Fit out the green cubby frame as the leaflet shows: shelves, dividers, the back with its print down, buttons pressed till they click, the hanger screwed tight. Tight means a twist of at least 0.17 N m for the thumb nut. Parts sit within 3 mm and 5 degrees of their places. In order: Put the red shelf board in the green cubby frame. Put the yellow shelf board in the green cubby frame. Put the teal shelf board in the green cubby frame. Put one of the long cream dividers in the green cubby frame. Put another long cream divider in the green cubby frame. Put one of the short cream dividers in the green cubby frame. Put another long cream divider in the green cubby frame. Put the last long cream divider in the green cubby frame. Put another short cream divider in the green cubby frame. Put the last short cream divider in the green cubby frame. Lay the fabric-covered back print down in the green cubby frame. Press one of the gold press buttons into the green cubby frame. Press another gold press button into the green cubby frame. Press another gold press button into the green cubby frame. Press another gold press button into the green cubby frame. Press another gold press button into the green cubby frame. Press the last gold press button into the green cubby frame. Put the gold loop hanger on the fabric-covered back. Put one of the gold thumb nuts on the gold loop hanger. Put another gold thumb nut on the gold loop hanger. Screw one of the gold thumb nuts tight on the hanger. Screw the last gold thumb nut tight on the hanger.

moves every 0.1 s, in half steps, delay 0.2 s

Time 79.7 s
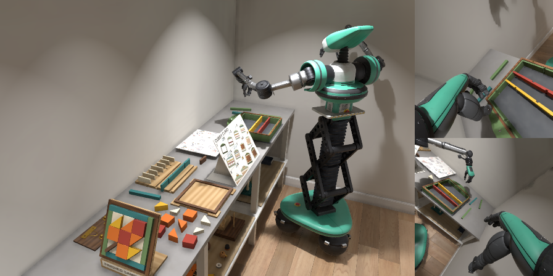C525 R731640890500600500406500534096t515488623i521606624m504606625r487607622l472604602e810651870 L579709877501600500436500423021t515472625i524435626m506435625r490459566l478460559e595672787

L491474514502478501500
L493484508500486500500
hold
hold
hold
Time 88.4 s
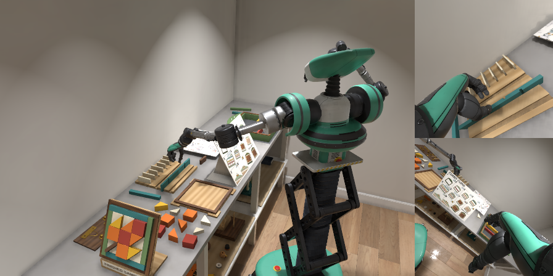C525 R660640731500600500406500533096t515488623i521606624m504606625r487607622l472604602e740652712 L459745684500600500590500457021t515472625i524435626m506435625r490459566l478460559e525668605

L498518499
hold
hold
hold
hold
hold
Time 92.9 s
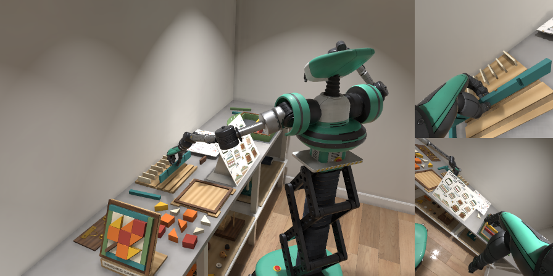C525 R660640731500600500406500533096t515488623i521606624m504606625r487607622l472604602e740651712 L458747683499600500591501458007t515464624i524443625m506442625r490458556l478458551e525669606

L552406534499514497500
L555408537501514498500
L556408535500514500500
L558406536500516500500
L558406536499516497500
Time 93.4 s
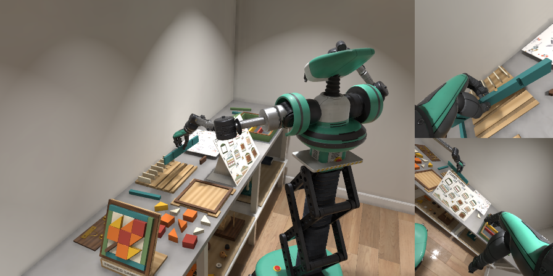C525 R660640731500600500406500533096t515488623i521606624m504606625r487607622l472604602e740651712 L469723690499600500586501450007t515464624i524443625m506442625r490458556l478458551e523655601

L555406537499514497500
L555408537501514498500
L555410537500514500500
L559418539500516500500
L566432543500516500500
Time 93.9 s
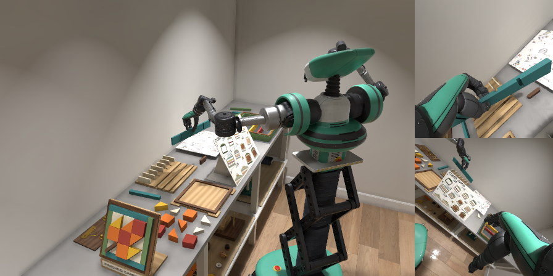C525 R660640731500600500406500533096t515488623i521606624m504606625r487607622l472604602e740651712 L483700699500600500579500439007t515464624i524443625m506442625r490458556l478458551e523652601

L575454548500518500500
L583476555501522498500t502491497r500499500
L590492559501524498500
L594498561498524499500
L592500560500522500500
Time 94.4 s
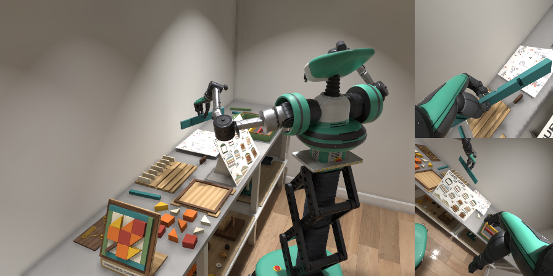C525 R660640731500600500406500533096t515488623i521606624m504606625r487607622l472604602e740651712 L500685711500600500569501428007t515464624i524443625m506442625r490458556l478458551e522661611

L586500558500522500500
L573500547500518500500e511516550
L552498534500514500500
L530498518
hold
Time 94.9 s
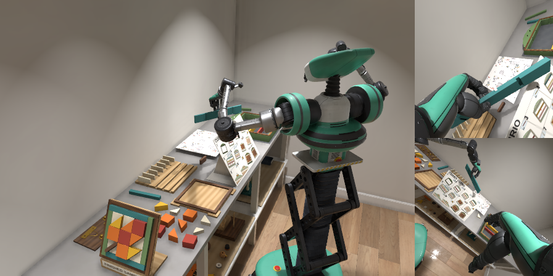C525 R660640731500600500406500533096t515488623i521606624m504606625r487607622l472604602e740651712 L522685726500600500554500416007t515464624i524443625m506442625r490457556l478458551e525669627

hold
hold
B501499500
B504496500
B508491500
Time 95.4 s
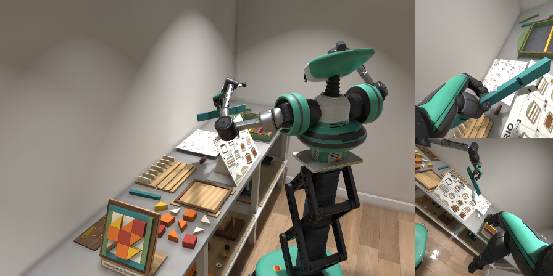C525 R660640731500600500406500533096t515488623i521606624m504606625r487607622l472604602e740652712 L526685728500600500551500414007t515464624i524443625m506442625r490457556l478458551e526670630

B512486500
L504500506 B516481500
B520477500
B525472500
B528468500
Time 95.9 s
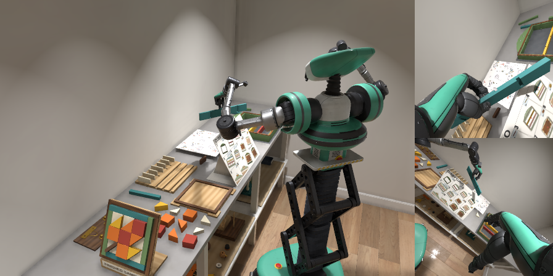C525 R663640737500600500406500533096t515488623i521606624m504606625r487607622l472604602e744652718 L529685734500600500551500414007t515464624i524443625m506442625r490457556l478458551e529670635

B532464500
B534461500
B538458500
B540455500
B542452500
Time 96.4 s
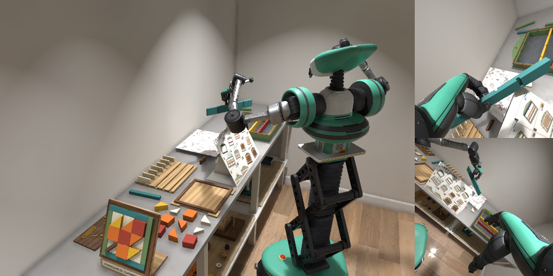C525 R675640756500600500406500533096t515488623i521606624m504606625r487607622l472604602e755652737 L540685753500600500551500414007t515464624i524443625m506442625r490457556l478458551e540670655

B544450500
B545449500
B546448500
B546447500
B547447500
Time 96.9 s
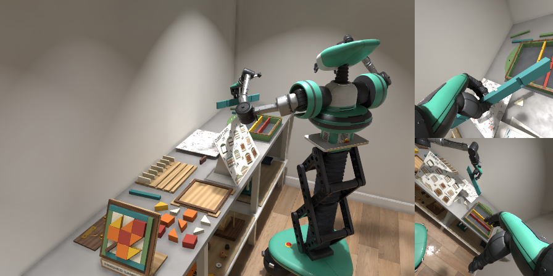C525 R691640785500600500406500533096t515488623i521606624m504606625r487607622l472604602e771652765 L556685782500600500551500414007t515464624i524443625m506442625r490457556l478458551e556670683

B547448500
B546449500
B544450500
B542451500
B541453500
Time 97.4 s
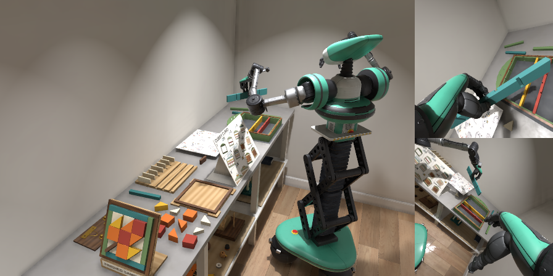C525 R708640816500600500406500533096t515488623i521606624m504606625r487607622l472604602e788652796 L574685813500600500551500414007t515464624i524443625m506442625r490457556l478458551e574670714

B539456500
B536460500
B532463500
B529467500
B526471500
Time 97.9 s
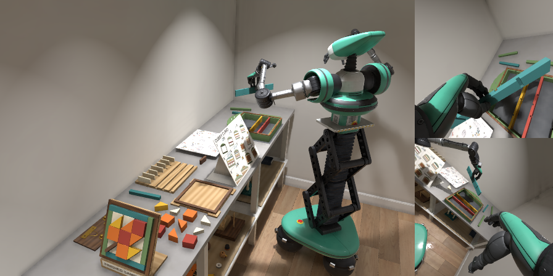C525 R724640843500600500406500533096t515488623i521606624m504606625r487607622l472604602e803652823 L589685840500600500551500414007t515464624i524443625m506442625r490457556l478458551e589670741

B522476500
B517480500
B513484500
B510489500
B505495500
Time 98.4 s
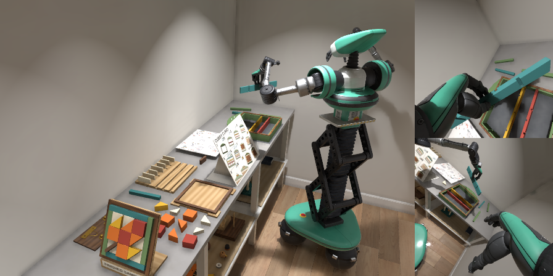C525 R733640859500600499406500533096t515488623i521606624m504606625r487607622l472604602e812652839 L598685856500600500551500414007t515464624i524443625m506442625r490457556l478458551e598670757

hold
hold
hold
hold
hold
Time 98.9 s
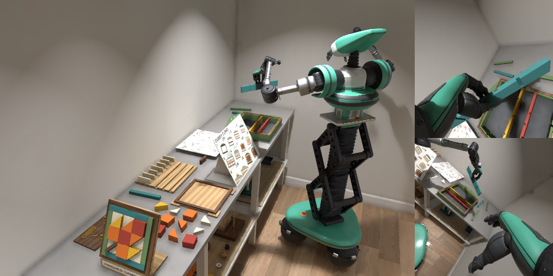C525 R734640862500600500406500533096t515488623i521606624m504606625r487607622l472604602e814652843 L600685859500600500551500414007t515464624i524443625m506442625r490457556l478458551e600670760

hold
hold
hold
hold
hold
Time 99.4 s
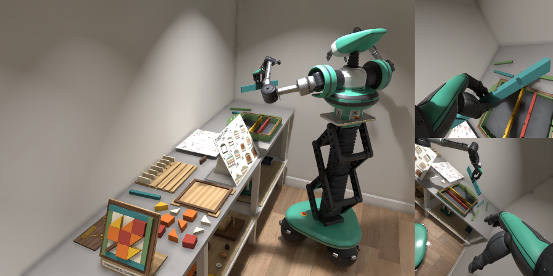C525 R735640862500600500406500533096t515488623i521606624m504606625r487607622l472604602e814652843 L600685859500600500551500414007t515464624i524443625m506442625r490457556l478458551e600670760

L496512501500496500500
L489526503499490502500
L477552505499482502500
L468572506499476502500t500491498i499504499
L461588508499470502500
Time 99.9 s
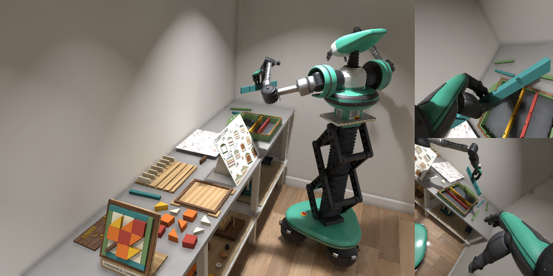C525 R735640862500600500406500533096t515488623i521606624m504606625r487607622l472604602e814652843 L599688859499600500554500416007t515464624i524443625m506442625r490457556l478458551e600670760

L460594508501468504500
L457596509501468504500
L457598509499468504500
L457598509499466504500
L460598508501466504500
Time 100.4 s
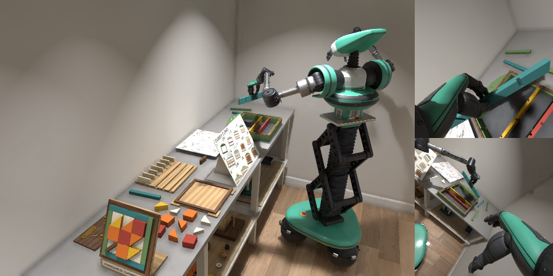C525 R734640862500600500406500533096t515488623i521606624m504606625r487607622l472604602e814652843 L589709861497600499573501432007t515464625i524442626m506442625r490457556l478458551e603677760

L460594508500466506500
L464590507500466506500e527524534
L475580506501478504500
L484568503501490503500
L494548500
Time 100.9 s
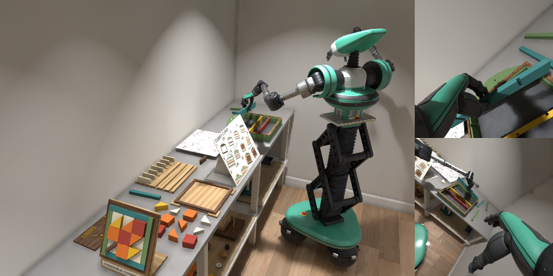C525 R734640862500600500406500533096t515488623i521606624m504606625r487607622l472604602e814652843 L579734863495600496590503456007t515464625i524442626m506442625r490457556l478458551e609685767

L498528499
L500510500
L500504500
hold
hold
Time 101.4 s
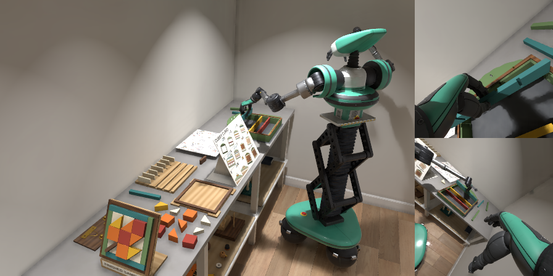C525 R734640862500600500406500533096t515488623i521606624m504606625r487607622l472604602e814652843 L577745863494600497591504460007t515464625i524442626m506442625r490457556l478458551e612688769

hold
L499504502501506498500
L497510501501510496500
L497514501499508496500
L500514500499504497500
L502514501
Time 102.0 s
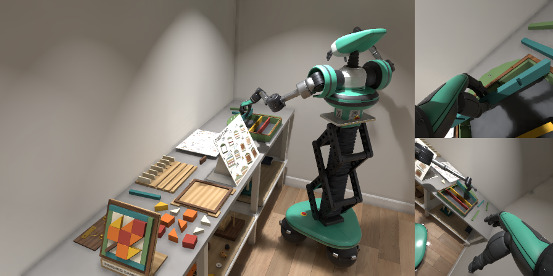C525 R735640862500600500406500533096t515488623i521606624m504606625r487607622l472604602e814652843 L577746864495600497590503456007t515464625i524442626m506442625r490457556l478458551e612688769

L500514500
L500508500500496500500
L500504500500494500500
L500500500500492500500
L500500500499492502500t502491497
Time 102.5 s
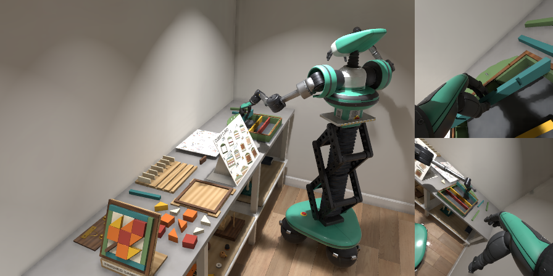C525 R735640862500600500406500533096t515488623i521606624m504606625r487607622l472604602e814652843 L577750864496600496590502455007t515464625i524442626m506442625r490457556l478458551e613689770

L500500500499492502500
L500502500500494500500
L500504500503500499500
L501506503505506497500
L500510500505506497500
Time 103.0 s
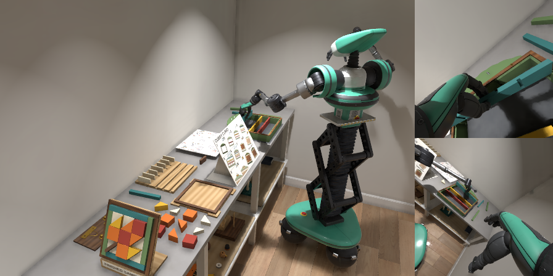C525 R735640862500600500406500533096t515488623i521606624m504606625r487607622l472604602e814652843 L576750864496600496592502461007t515464624i524442626m506442625r490457556l478458551e614689771

L500510500505504497500
L502506501
L502502501502500501500
L504502501500498500500
L504502499
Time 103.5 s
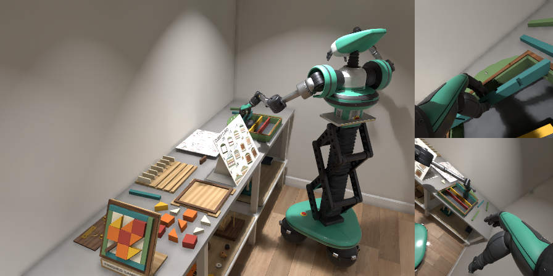C525 R734640862500600500406500533096t515488623i521606624m504606625r487607622l472604602e814652843 L577752864498600500591502458007t515464624i524442626m506442625r490457556l478458551e614690770

L504502499501498498500
hold
L499502502502500501500
L499504502
L499504502
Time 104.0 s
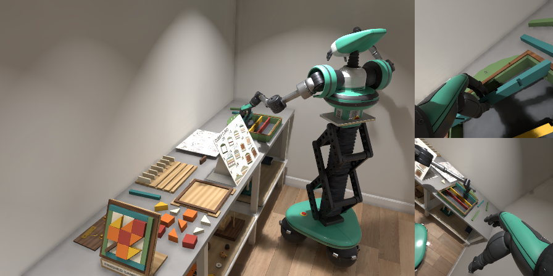C525 R734640862500600500406500533096t515488623i521606624m504606625r487607622l472604602e814652843 L577753864498600500591502460007t515464624i524442626m506442625r490457556l478458551e614690769

hold
hold
hold
L501502503503500499500
L501504503503502497500
L501506503
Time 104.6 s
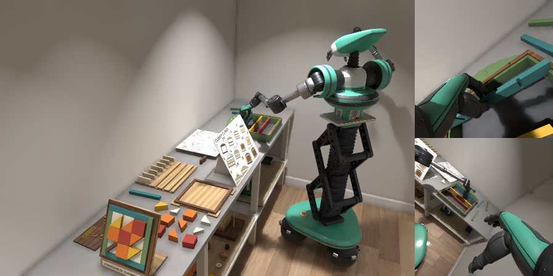C525 R734640862500600500406500533096t515488623i521606624m504606625r487607622l472604602e814652843 L577754864498600501591503459007t515464624i524442626m506442625r490457556l478458551e614690769

L501506503
L501506503
L500504500
L499502497
L497500495
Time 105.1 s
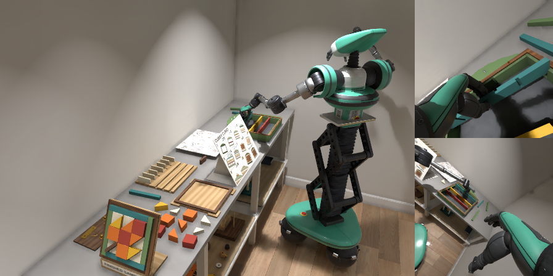C525 R734640862500600500406500533096t515488623i521606624m504606625r487607622l472604602e814652843 L577755864499600502591502459007t514464624i524442626m506442625r490457556l478458551e614691769

hold
hold
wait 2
L499498496500498500500
L497498495499498502500
L496500494499498502500
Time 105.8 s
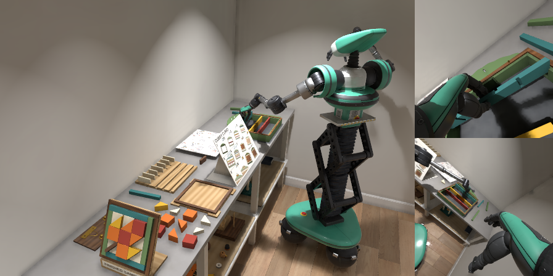C525 R735640862500600500406500533096t515488623i521606624m504606625r487607622l472604602e814652843 L577756863499600502591502459007t515464624i524442626m506442625r490457556l478458551e614691768

hold
L497504495
L499508497
L499510497
L498508499
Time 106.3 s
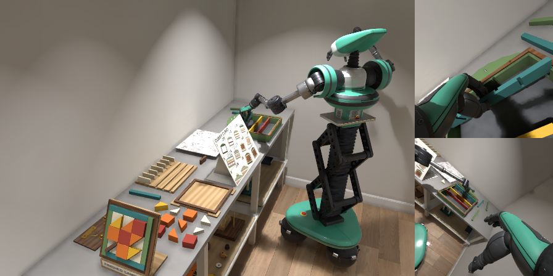C525 R735640862500600500406500533096t515488623i521606624m504606625r487607622l472604602e814652842 L576756863498600502591503459007t517464625i524442626m506442625r490457556l478458551e614691768

L500506500
L503504503
hold
L501498503t499492498
hold
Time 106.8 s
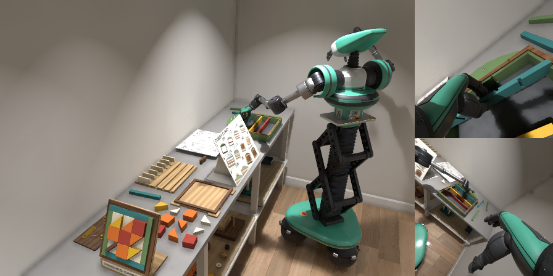C525 R735640862500600500406500533096t515488623i521606624m504606625r487607622l472604602e814652843 L577758863498600502591502460007t516464624i524442626m506442625r490457556l478458551e615692769

hold
hold
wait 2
L501500503
hold
hold
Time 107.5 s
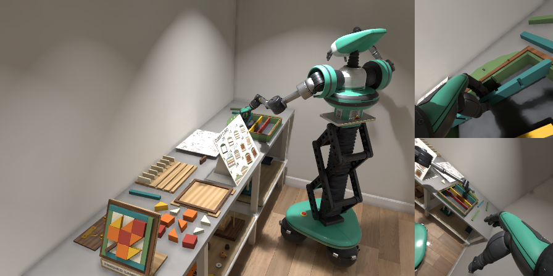C525 R734640862500600500406500533096t515488623i521606624m504606625r487607622l472604602e814652843 L577757863498600502591502460007t516464625i524443626m506442625r490457556l478458551e615692769

hold
L501502503
L501504503501502498500
L500504500
L499500496
L499500496
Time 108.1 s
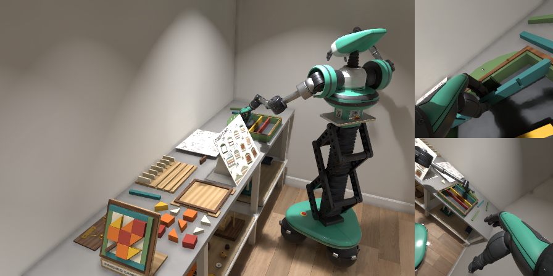C525 R734640862500600500406500533096t515488623i521606624m504606625r487607622l472604602e814652843 L577758864499600502591502459007t514464625i524443626m506442625r490457556l478458551e615692770

hold
L499500497
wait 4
L497500497
hold
L497498495
hold
hold
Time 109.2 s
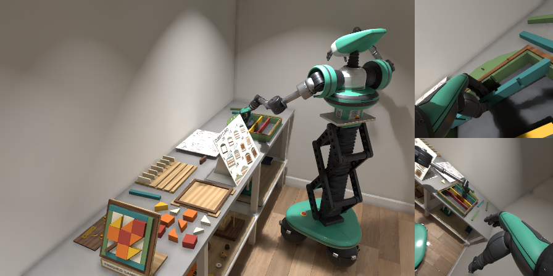C525 R735640862500600500406500533096t515488623i521606624m504606625r487607622l472604602e814652843 L577758863499600502591502459007t515465625i524443626m506442625r490457556l478458551e615692769

hold
L497502495
L497506495499498502500
L497508495
L497506495
L498504499
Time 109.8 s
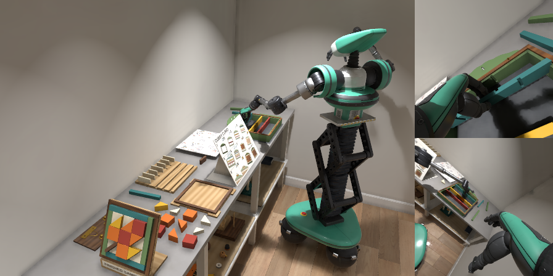C525 R735640862500600500406500533096t515488623i521606624m504606625r487607622l472604602e814652843 L576759863499600502591502459007t516465625i524443626m506442625r490457556l478458551e615692769

L501502503
hold
hold
hold
hold
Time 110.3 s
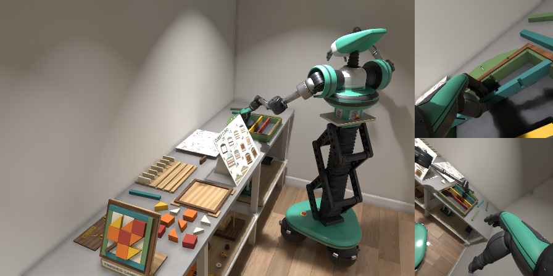C525 R734640862500600500406500533096t515488623i521606624m504606625r487607622l472604602e814652843 L577760863498600502591502460007t516465625i524443626m506442625r490457556l478458551e616692769

L500500500t499491497m500503499
L501500503
L504498506500502500500
L504498508
hold
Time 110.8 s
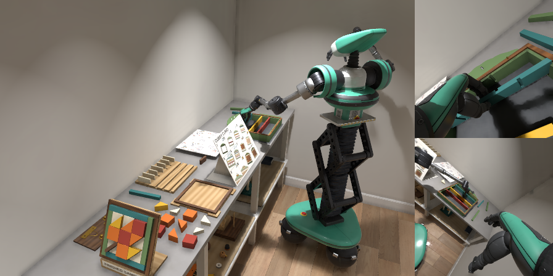C525 R734640862500600500406500533096t515488623i521606624m504606625r487607622l472604602e814652843 L577760863498600502591502460007t515464625i524443626m506442625r490457556l478458551e616692770

hold
L501502503
L501504503
L501506503t503491498
L500504500
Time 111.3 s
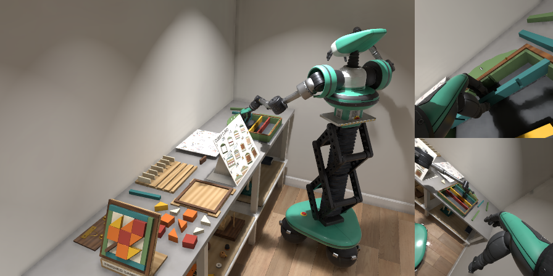C525 R735640862500600500406500533096t515488623i521606624m504606625r487607622l472604602e814652843 L577760864498600502591502459007t513464625i524443625m506442625r490457556l478458551e616692770

L499502496
L499502496
L499506497
L500506500
L499506502
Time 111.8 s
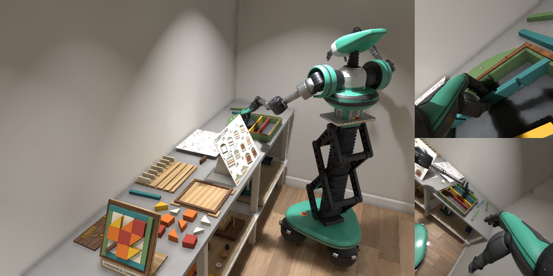C525 R735640862500600500406500533096t515488623i521606624m504606625r487607622l472604602e814652842 L577761863498600502591502459007t515464625i524442626m507442625r490457556l478458551e616693770

L501504503
L500502500
L500502500
hold
hold
Lt501495498i500502499m500502499
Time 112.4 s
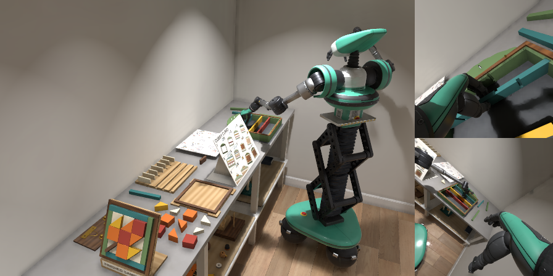C525 R735640862500600500406500533096t515488623i521606624m504606625r487607622l472604602e814652843 L577762864498600502591502459008t514465625i524442625m507442625r490457556l478458551e617693770

Lt500501500i500501500m500501500
Li500499500m500499500
Lt500501500i500498500m500498500
Lt500502500i500497500m500497500
Lt500503500i500497500m500497500
Lt501506500i500495500m500495500r500501504l500501503
Lt501504500
Lr500503504l501502506
Lr500501505
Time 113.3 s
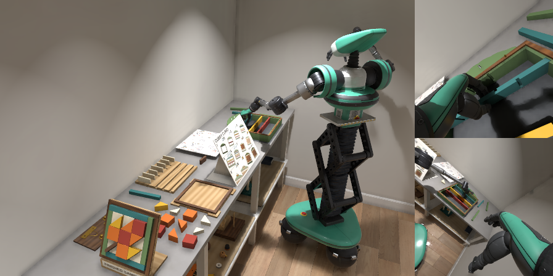C525 R735640862500600500406500533096t515488623i521606624m504606625r487607622l472604602e814652843 L577763864498600502591502459017t514469625i524438626m507437625r490458557l478459551e617693771

Lr500501505l500500503
Lr500500504l500500502
Ll500500502
hold
L500498500r500500501
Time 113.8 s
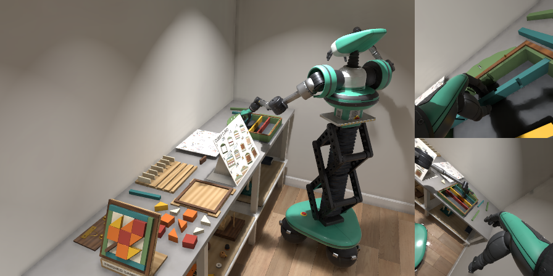C525 R735640862500600500406500533096t515488623i521606624m504606625r487607622l472604602e814652843 L577763864498600502591502459021t515472625i524435626m507435625r490460565l478460558e617693771

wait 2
L500498500
L500490500
L501476498
L503456499e480484489
L504434499
L507426498500504500500t500498500i500501500m500502500
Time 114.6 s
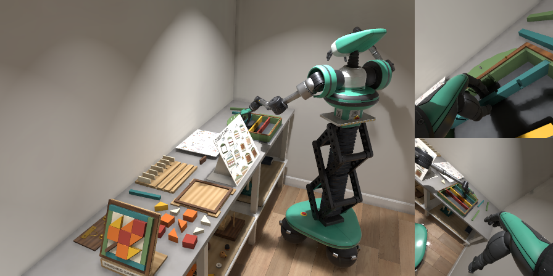C525 R735640862500600500406500533096t515488623i521606624m504606625r487607622l472604602e814652843 L577760864498600502591502459021t515472625i524435626m507435625r490460566l478460559e616692770

L507434498498514499500
L509446497498520499500
L509450499500522500500
L513440498500526500500
L518422497498532499500
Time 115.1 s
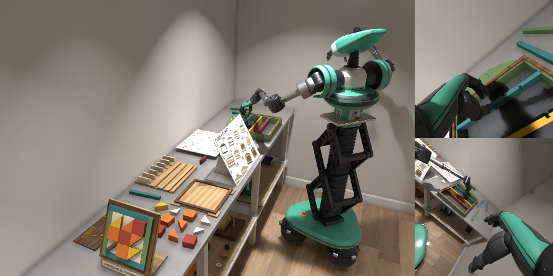C525 R735640862500600500406500533096t515488623i521606624m504606625r487607622l472604602e814652843 L578745863498600502588502452018t515470625i524436626m507437625r490460566l478460559e610687765

L523406495498538499500
L525400496501540498500
L525400496501540498500e474456477
L522400497498538499500e477456486
L523400495498538499500
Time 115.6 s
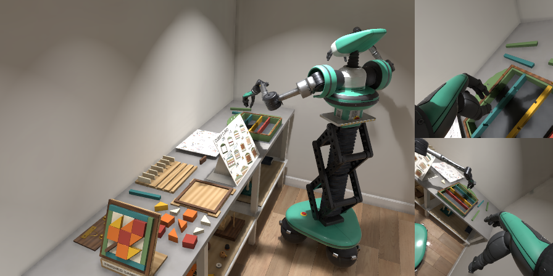C525 R735640862500600500406500533096t515488623i521606624m504606625r487607622l472604602e814652843 L583725862499600502571502429018t515470625i524436626m507437625r490460566l478460559e604680758

L525402496498540499500
L525400496498540499500
L522398497500540500500
L522400497501538498500
L523402495499538497500
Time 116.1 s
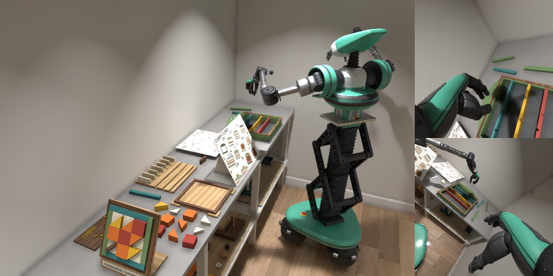C525 R735640862500600500406500533096t515488623i521606624m504606625r487607622l472604602e814652843 L589700861499600501543501410018t515470625i524436626m507437625r490460566l478460559e600671755

L525402496498540499500
L525402496498540499500
L524402497500538500500
L522400497500538500500
L523404495498538499500
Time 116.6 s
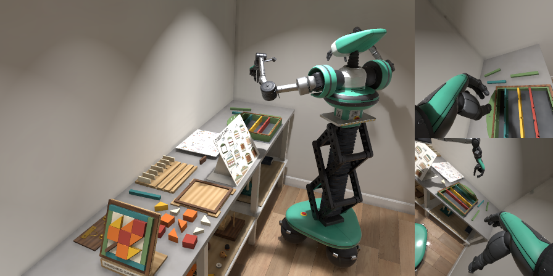C525 R734640862500600500406500533096t515488623i521606624m504606625r487607622l472604602e814652843 L595675860500600501509501400018t515470625i524436626m507437625r490460566l478460559e599664761

L523408495498536499500
L518424496500530500500
L513444498500522500500
L507468498498512499500
hold
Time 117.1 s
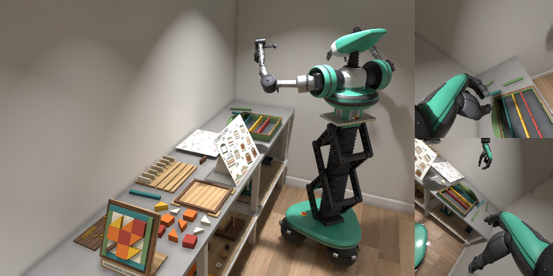C525 R735640862500600500406500533096t515488623i521606624m504606625r487607622l472604602e814652843 L601652860500600500478500402018t515470625i524436626m507437625r490460566l478460559e601656772

L500498500
hold
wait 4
L501500503
hold
hold
